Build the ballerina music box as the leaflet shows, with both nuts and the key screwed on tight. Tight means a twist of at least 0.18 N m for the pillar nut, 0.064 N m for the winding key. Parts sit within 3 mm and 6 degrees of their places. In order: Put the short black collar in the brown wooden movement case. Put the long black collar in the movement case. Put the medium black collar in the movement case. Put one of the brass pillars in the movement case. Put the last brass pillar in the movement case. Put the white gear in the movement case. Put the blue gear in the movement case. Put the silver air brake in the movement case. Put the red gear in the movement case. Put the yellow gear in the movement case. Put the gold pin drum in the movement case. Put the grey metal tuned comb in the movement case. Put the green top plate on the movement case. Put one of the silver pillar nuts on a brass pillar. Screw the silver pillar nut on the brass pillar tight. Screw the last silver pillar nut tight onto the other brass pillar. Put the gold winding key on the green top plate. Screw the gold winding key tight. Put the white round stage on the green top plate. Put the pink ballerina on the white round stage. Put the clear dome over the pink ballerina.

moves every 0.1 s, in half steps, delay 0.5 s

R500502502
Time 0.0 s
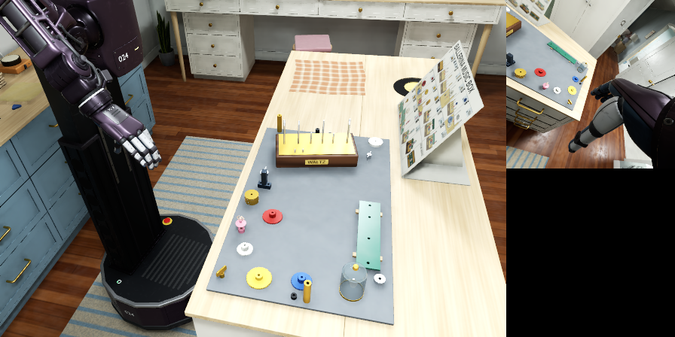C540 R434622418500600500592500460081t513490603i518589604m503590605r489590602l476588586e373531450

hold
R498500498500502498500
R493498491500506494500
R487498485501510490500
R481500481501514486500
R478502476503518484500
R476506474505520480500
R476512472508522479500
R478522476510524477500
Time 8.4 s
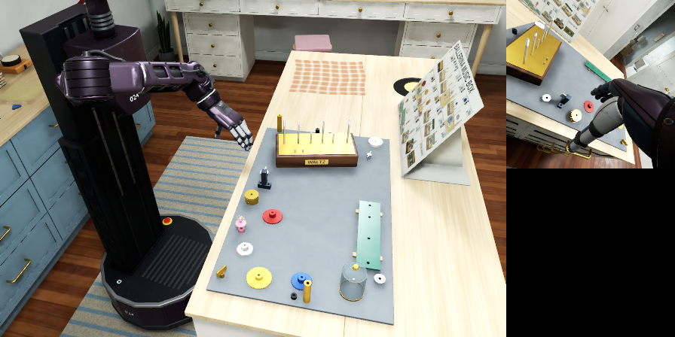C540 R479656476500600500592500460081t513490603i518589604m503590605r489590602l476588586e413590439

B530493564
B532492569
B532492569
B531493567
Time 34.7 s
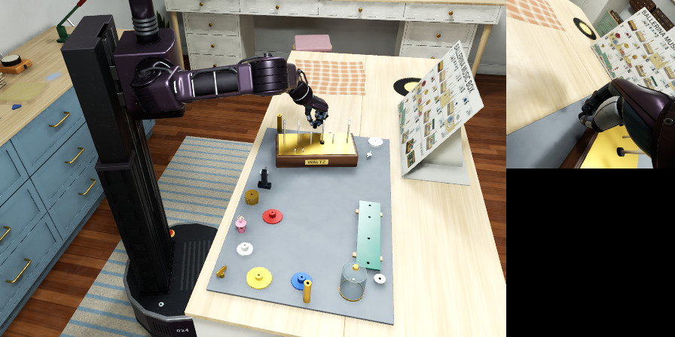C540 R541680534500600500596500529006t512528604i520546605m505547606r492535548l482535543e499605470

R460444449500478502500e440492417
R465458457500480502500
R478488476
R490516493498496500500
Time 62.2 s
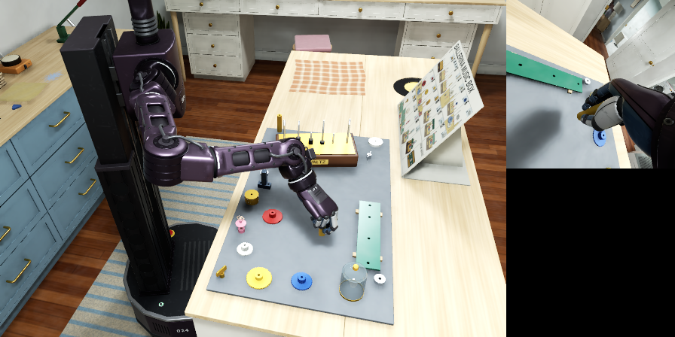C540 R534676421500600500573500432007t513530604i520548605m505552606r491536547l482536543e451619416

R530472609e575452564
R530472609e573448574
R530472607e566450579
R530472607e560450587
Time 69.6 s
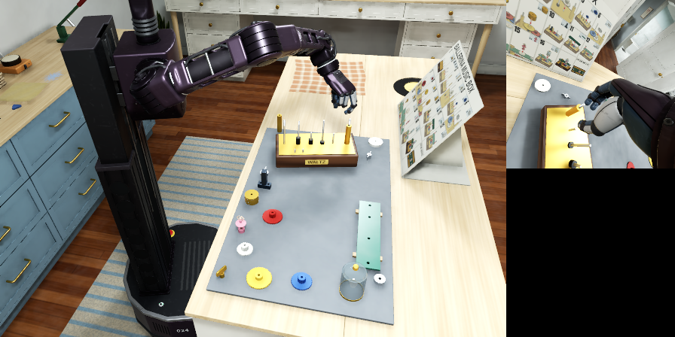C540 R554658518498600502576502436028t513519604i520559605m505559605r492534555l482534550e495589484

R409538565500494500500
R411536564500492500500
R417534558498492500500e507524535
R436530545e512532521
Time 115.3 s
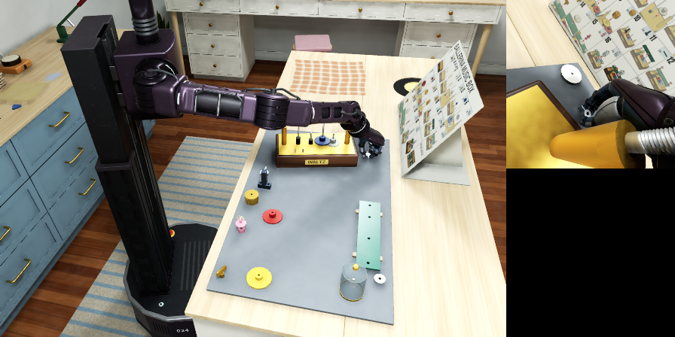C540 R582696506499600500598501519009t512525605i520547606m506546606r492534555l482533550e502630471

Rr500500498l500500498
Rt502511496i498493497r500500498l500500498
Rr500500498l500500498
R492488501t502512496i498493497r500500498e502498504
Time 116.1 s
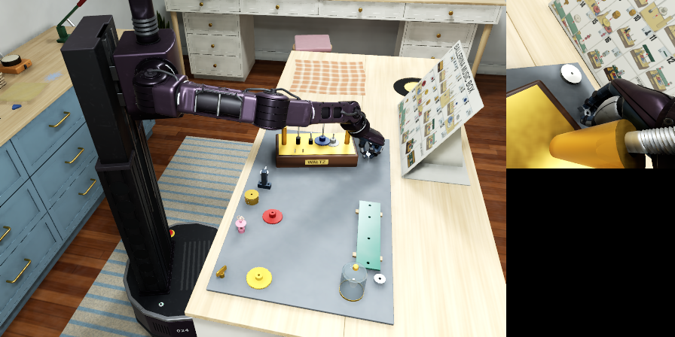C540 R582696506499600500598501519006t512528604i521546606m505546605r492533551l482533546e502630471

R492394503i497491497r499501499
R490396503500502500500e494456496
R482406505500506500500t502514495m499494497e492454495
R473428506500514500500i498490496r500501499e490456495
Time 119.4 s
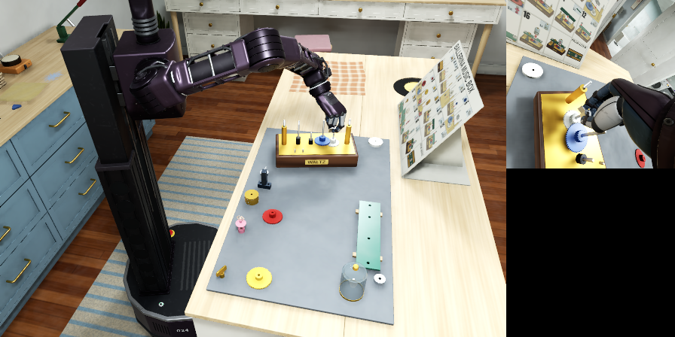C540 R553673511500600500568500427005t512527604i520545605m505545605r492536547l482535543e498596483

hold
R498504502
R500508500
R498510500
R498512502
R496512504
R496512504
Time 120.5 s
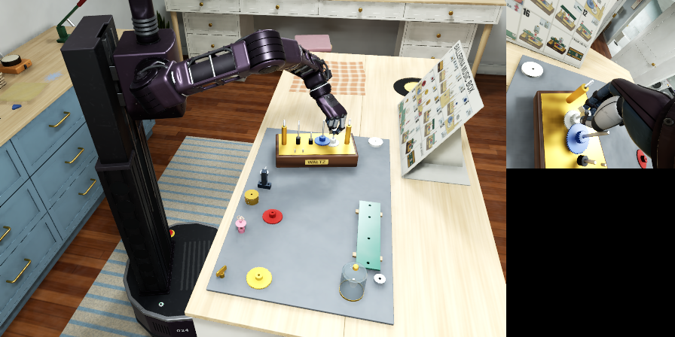C540 R554675510500600500568500427006t512527605i520545605m505545605r492536547l482535543e499597483

R496512502
R496522502t502515495m500497499
R498520502
hold
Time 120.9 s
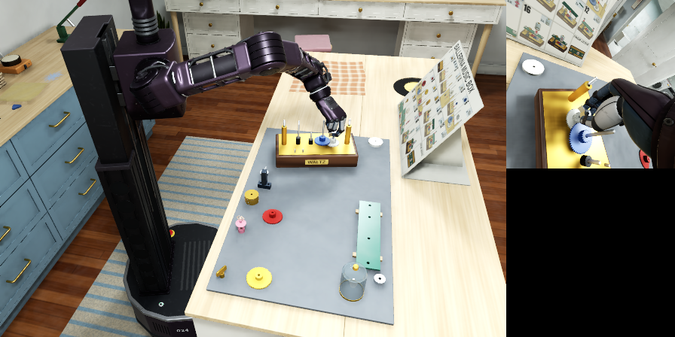C540 R554677510500600500568500427006t512527605i520545605m505545605r492536547l482535543e499598483

hold
hold
hold
R496502502
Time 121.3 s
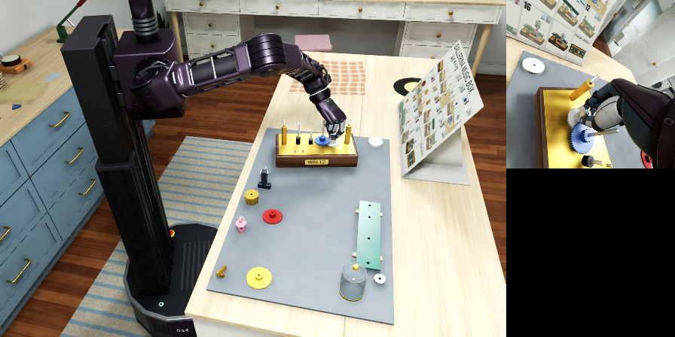C540 R554679510500600500568500427006t512528605i520545606m505546605r492536547l482535543e500600483

hold
R496504502
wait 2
Rt502511497i498491497
Rt501504499i499497499m500499500
R496502502t500499500i500501500m500501500
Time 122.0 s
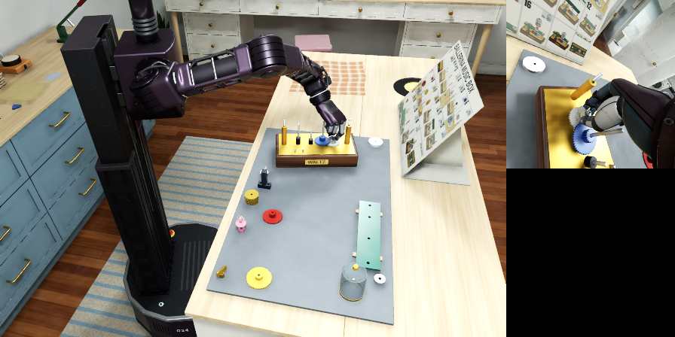C540 R554680510500600500568500427006t512528605i520545605m505546605r492536547l482535543e500600483

Rt500497500i500503500m500503500
Rt500495500i500505500m500505500
Rt501488500i500514500m500515500r500498502l500499501
Rt501493500m500512500r500499503l500498505
Rt501497500r500498505l500499504
Ri500502500
Rr500500502l501500501
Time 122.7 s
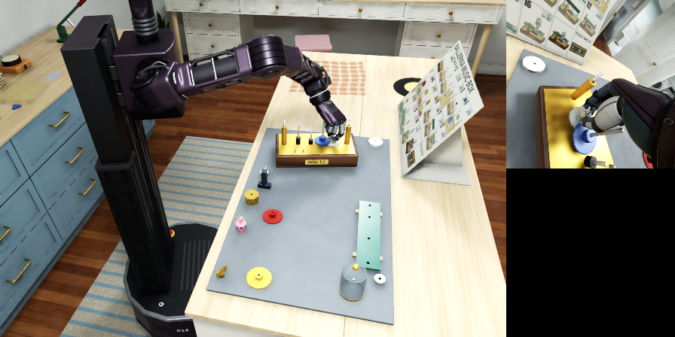C540 R554680510500600500568500427012t512524605i520549606m505549605r492536547l482535543e500600483

Rr500500502l500500501
Rl500500501
R496498502r500500502l500500501
R496482502r500500502l500500501
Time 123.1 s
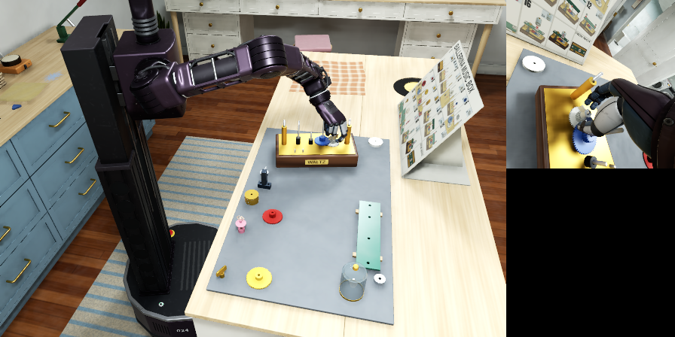C540 R554680510500600500568500427031t513518605i520561606m505561605r492534552l482533547e500600483

R496460502
R496434502l501500501e485466485
R492420497500498500500e480456478
R474434474500490500500
R458462449500480500500
R445494430500474500500
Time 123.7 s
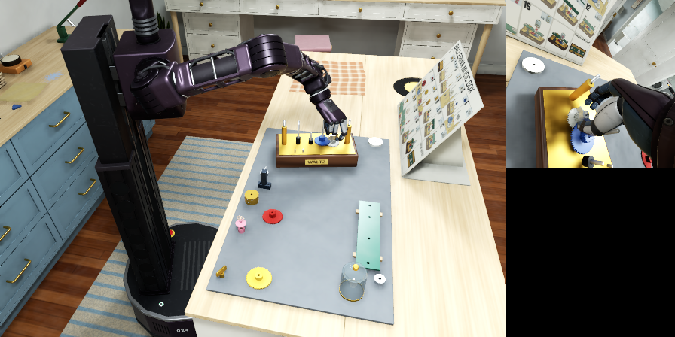C540 R554676510500600500568500427030t513518605i520560606m505561605r492534555l481533549e499598482

R440518423498470500500
R438532423498470502500e461524383
R437536425500472502500e455548372
R437538425500472502500e444564365
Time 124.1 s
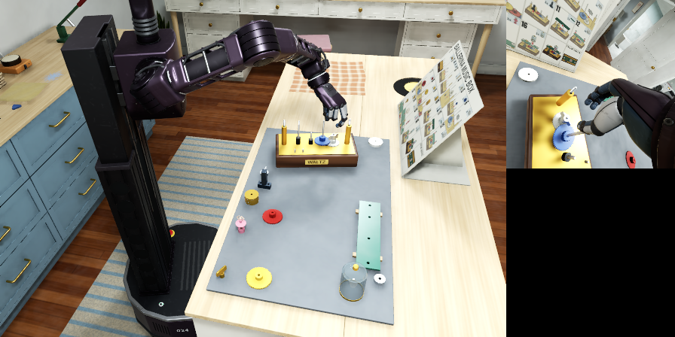C540 R549663505500600500573500432030t513518605i520560606m505561605r492534555l482533550e493588473

R436538423500470500500e430578368
R435538425500470500500e413592375
R437538427500472500500e396600386
R437540425500472500500e377604401
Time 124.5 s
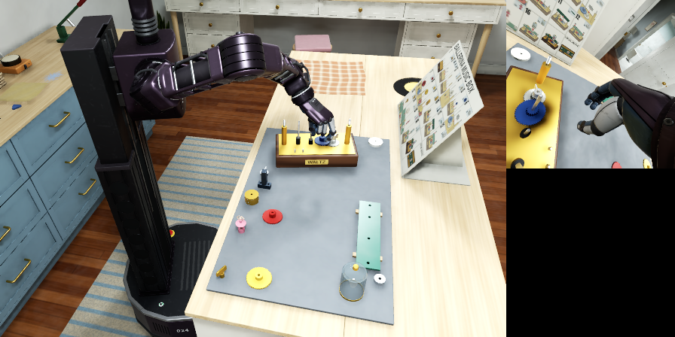C540 R537668488500600500586500449030t513518605i520560606m505561605r492534555l482533550e485590451

R437538425500472500500e366596420
R437538425500472502500e364582442
R440536423498472502500e362564462
R443534430498474500500e377548479
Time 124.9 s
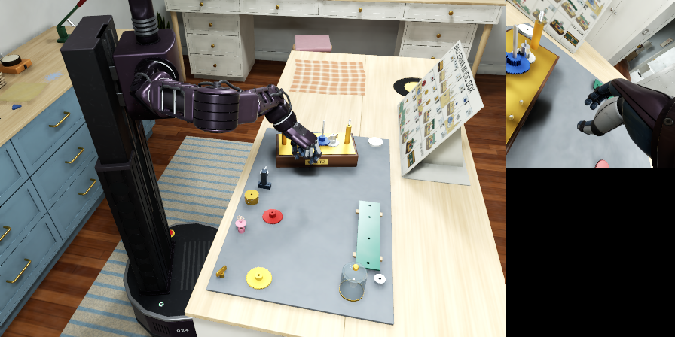C540 R524675472500600501595500469030t513518605i520560606m505561605r492534555l482533550e468608425

R450530440500478500500e400528491
R461524455500482500500
R474518470500488500500
R487510487
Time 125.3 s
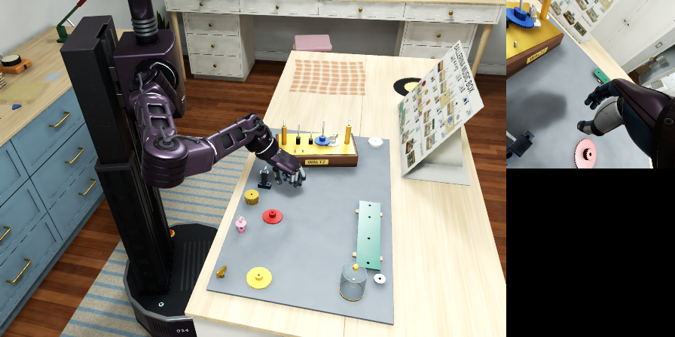C540 R512683456500600500599500489030t513518605i520560606m505561605r492534555l482533550e439625413

hold
hold
hold
hold
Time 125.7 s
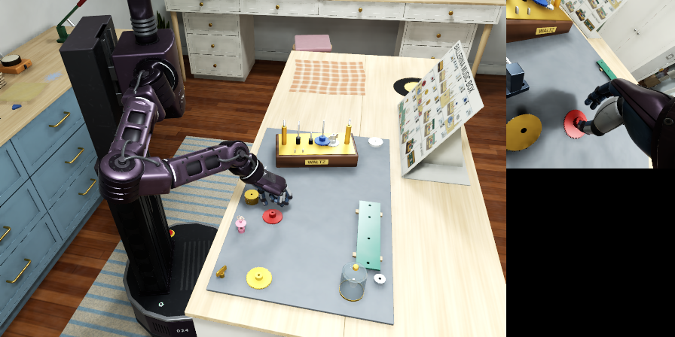C540 R504687445500600500600500503030t513518605i520560606m505561605r492534555l482533550e422630412

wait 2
R496516504
R496532504
R498536506
R498532506
R496520504
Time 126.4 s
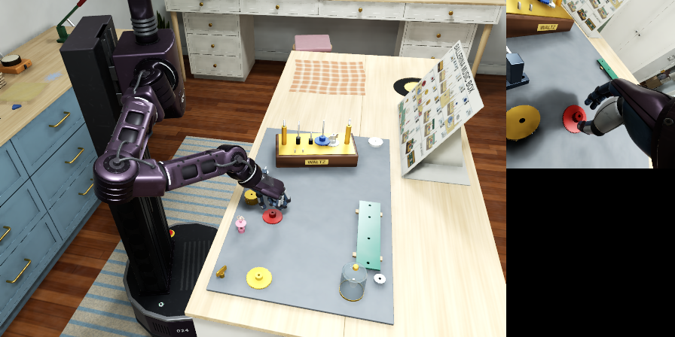C540 R504688444500600501600500503030t513518605i520560606m505561605r492534555l482533550e421630412

hold
hold
hold
hold
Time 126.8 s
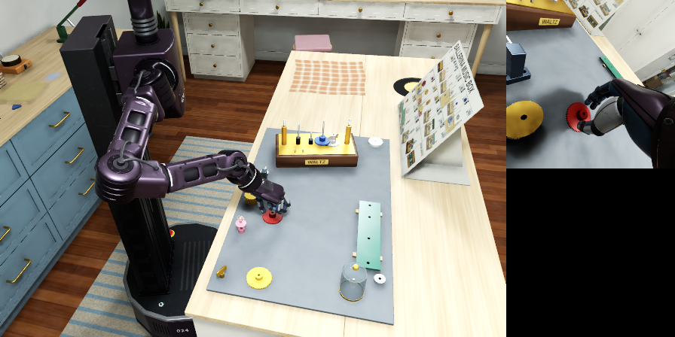C540 R504693445500600501600500503030t513518605i520560606m505561605r492534555l482533550e423630412

hold
hold
R498502506
hold
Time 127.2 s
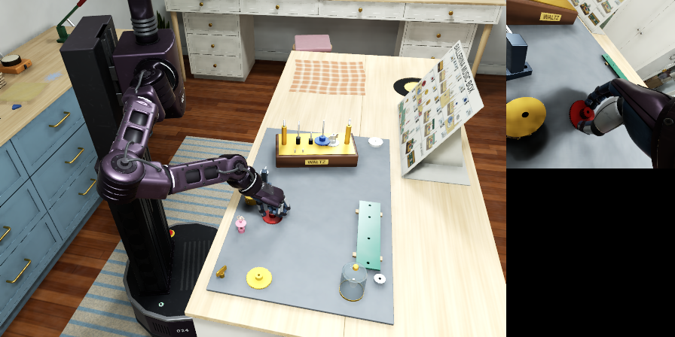C540 R504695444500600501600500503030t513518605i520560606m505561605r492534555l482533550e423630412

R498502506
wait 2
Rt500507500i500493500m500495500
hold
Rt500506500i500493500m500495500
Rt500506500i500493500m500495500
Rt500505500i500493500m500495500
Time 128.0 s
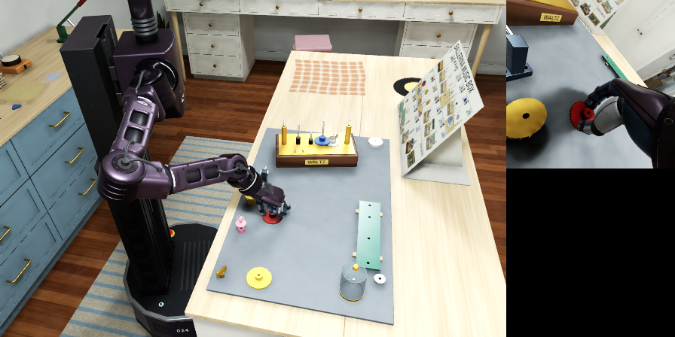C540 R504695445500600500600500503030t513518605i520560606m505561605r492534555l482533550e424630412

Rt500506500i500492500m500495500
Rt500501499i499498499m500494500
Rt500507498i499495498m500497499
Rt501514495i498493497m500496497r500500498l500500498
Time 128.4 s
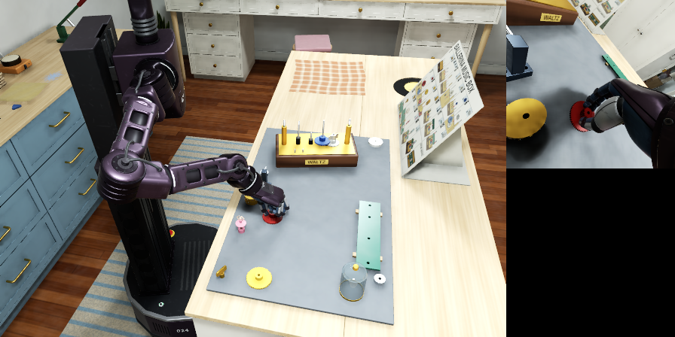C540 R504695445500600501600500503015t513525605i520552606m505554605r492534555l482533550e424630412

Rt502519493i498492496m499494496
Ri498492497r500500497
Rt502516495l500500498
Rm500492496r500500498
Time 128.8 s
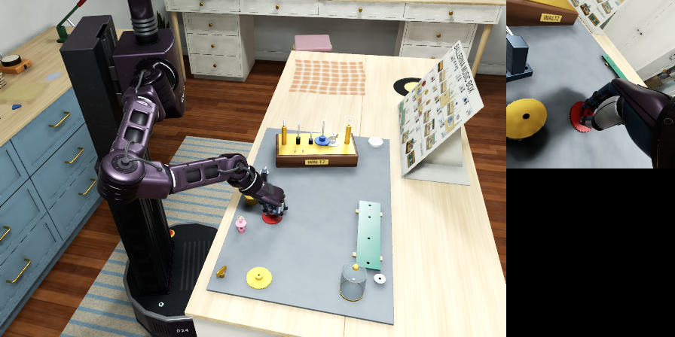C540 R504695445500600501600500503011t513526605i520548606m506551606r492534555l482533550e424630412

Rt501515495r500500498l501501498
hold
Rt501510497i499494498m500494498r500500498l500500498
R498490506r500500498l500500498
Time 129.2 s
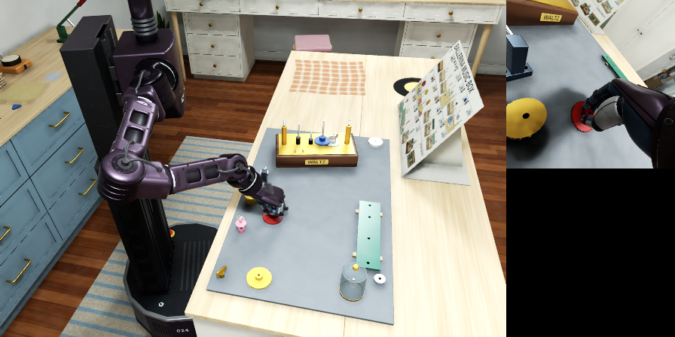C540 R504695445500600501600500503008t513529604i520547606m505552605r492534552l482533547e424630412

R498470506r500500498
R506456523498506500500r500501498
R520454552500516500500
R532456577500526500500
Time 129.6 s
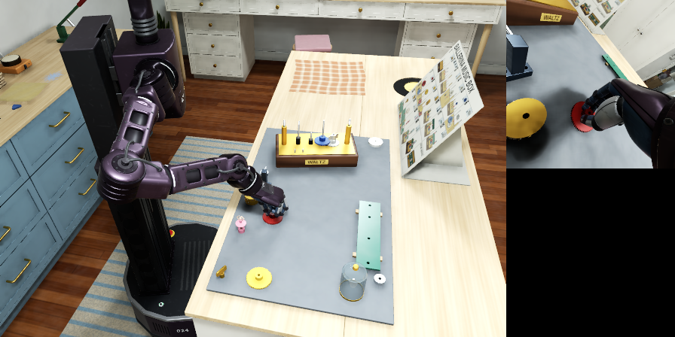C540 R504695445500600501600500503009t513529605i520547606m505552605r492534550l483534545e424630412

R540460587498530500500t501512496m500493497r499501499l500501499
R541460591498532500500t501514495i498493497
R541458595500532500500t501515494m500492496
R539458597502532500500r500501500e636448564
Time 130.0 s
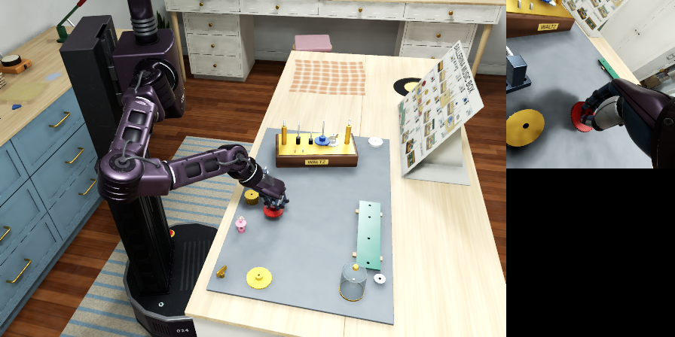C540 R506687449500600501600500498009t513529605i520547606m505552605r492535548l482534544e428628412

R539460597500532502500t502515495e628420582
R539458593500534500500e613398603
R539456591500534500500e590396615
R539458593500532500500e569402623
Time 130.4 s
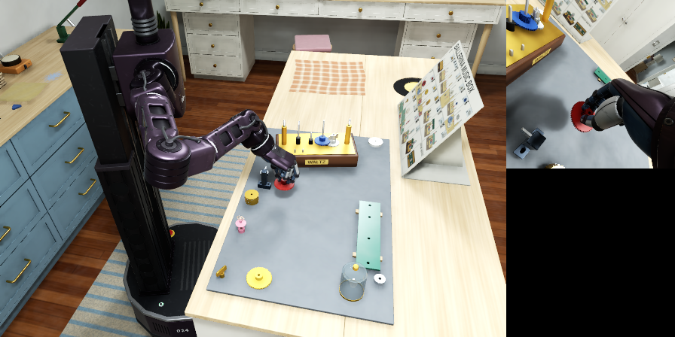C540 R515678467500600500597500475008t512529604i520547605m505552605r491535547l482535543e456621417

R541460593500532500500e551414628
R541464593500532500500e536426633
R539468595500534500500e524442634
R532492581500528500500e517466618
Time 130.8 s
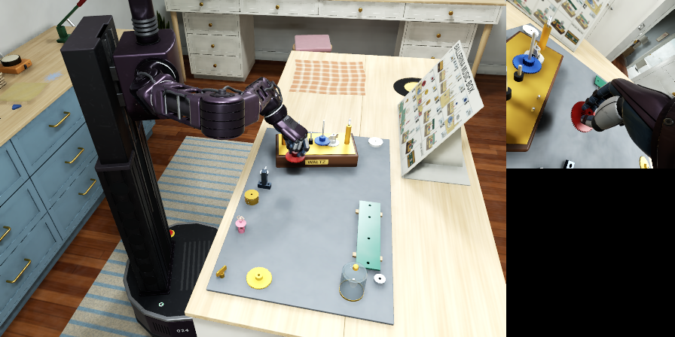C540 R524669486500600500588500453008t512529604i520547605m506552605r491536547l482535543e481601439

R522530556500518498500e518496588
R510552527500508498500e521520546
R501550510
R498532502
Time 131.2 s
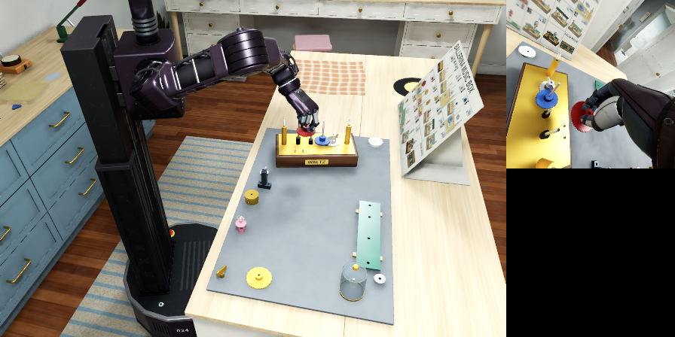C540 R533662505499600500574501433008t512529604i520547605m506552605r491536547l482535543e490584468

R496516502t501511497i499496499m499494498
hold
hold
Ri499494498m500493497
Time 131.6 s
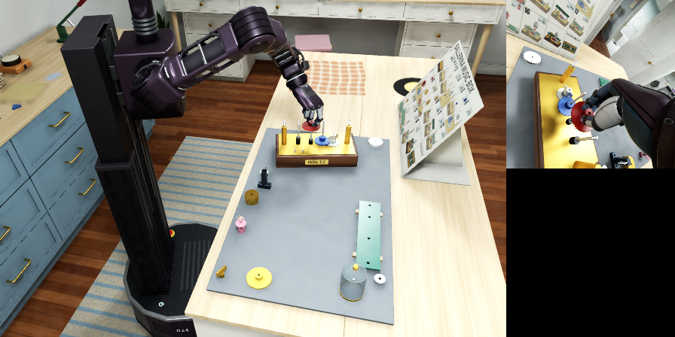C540 R537669512500600500568500427008t513529604i520547605m506552605r491536547l482535543e493585483

hold
hold
hold
R496500500
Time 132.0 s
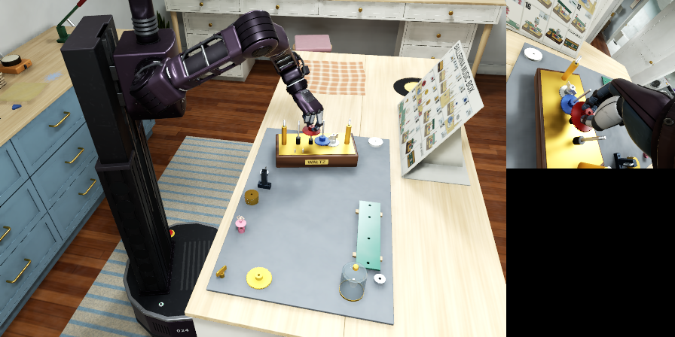C540 R536671512500600500568500427009t513529605i520548606m505552605r491536547l482535543e494586483

hold
hold
hold
hold
hold
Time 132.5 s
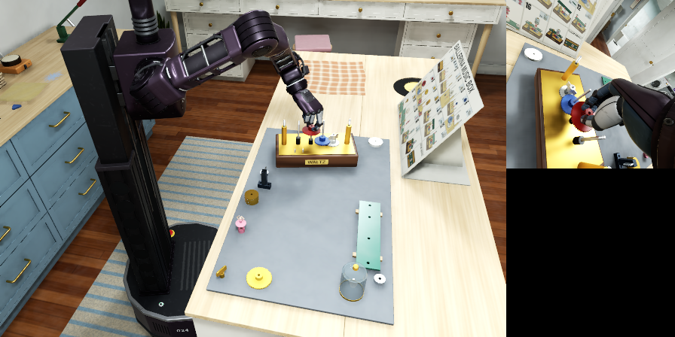C540 R536671512500600500568500427008t512529605i521547606m505552605r491536547l482535543e494586483

hold
R498502504
R496504504
R496508504
R496512502
R498512502
R498514502
R496514504
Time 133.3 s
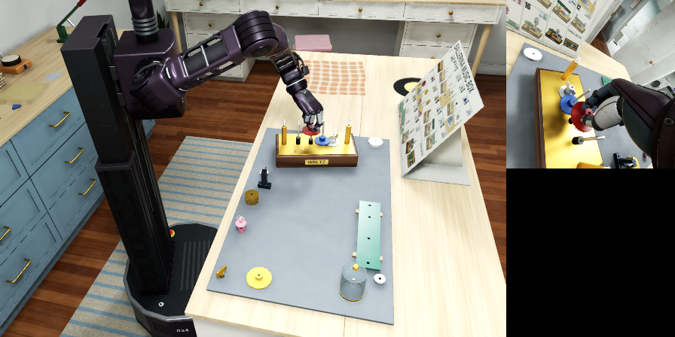C540 R536671512500600500568500427008t512529605i521547606m505552605r491536547l482535543e494586483

R496512504
hold
R498504502
hold
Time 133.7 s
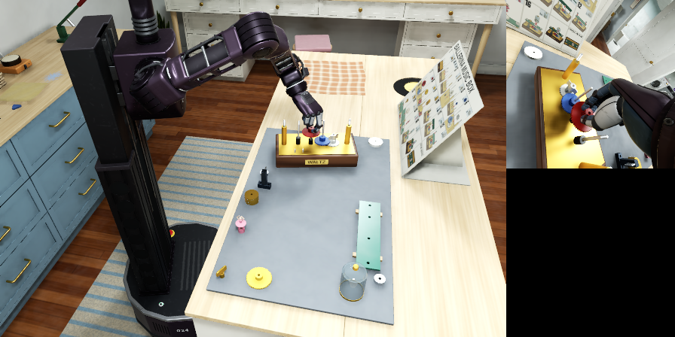C540 R536673512500600500568500427008t512529605i521547606m505552605r491536547l482535543e495587483

hold
hold
R496510504
R496518504e509524485
